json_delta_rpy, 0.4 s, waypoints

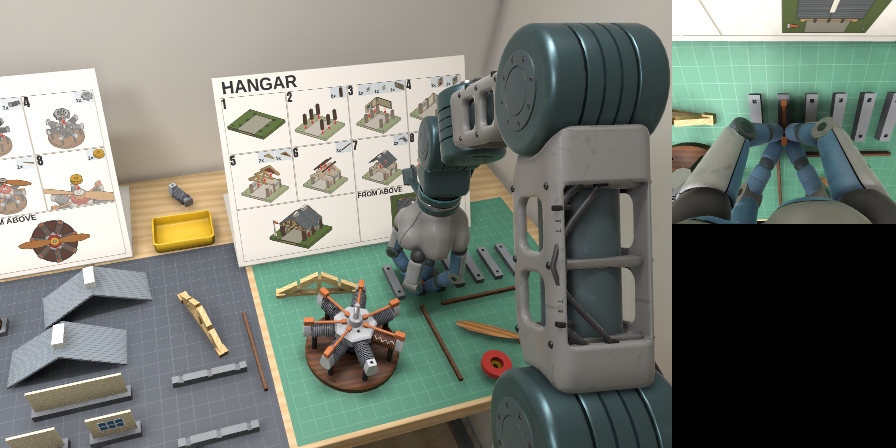R 613 8 27, 0 -1 -100, -57 -82 1, 11, tips 0 -15 157, 15 0 157, 0 16 158, -15 0 157. Base. Camera 48 234 688, 72 -11 -68, -10 -99 5

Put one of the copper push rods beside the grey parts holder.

{"arm": {"position": {"x": 0.0, "y": 0.0, "z": -1.0}, "rotation": {"roll": 0.5, "pitch": 0.0, "yaw": 0.5}, "grip": 0.09, "thumb": {"thumb_x": 0.0, "thumb_y": -2.0, "thumb_z": 0.0}, "index": {"index_x": 2.1, "index_y": 0.0, "index_z": 0.0}, "middle": {"middle_x": 0.0, "middle_y": 2.1, "middle_z": 0.1}, "ring": {"ring_x": -2.2, "ring_y": 0.0, "ring_z": 0.0}}}
